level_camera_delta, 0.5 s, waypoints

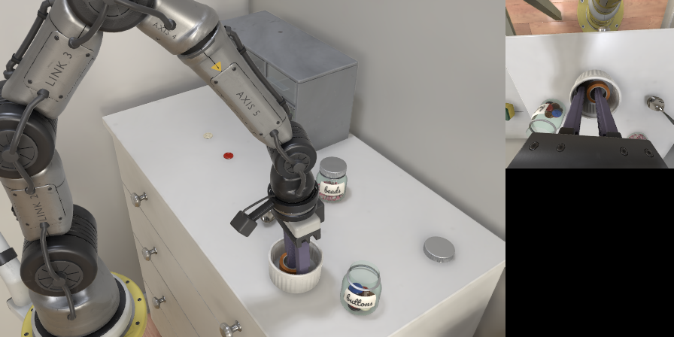R 68 611 525, 9 99 4, -42 0 91, 20. Camera 635, 0 62 79, 100 1 0

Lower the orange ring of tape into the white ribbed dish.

R500477500
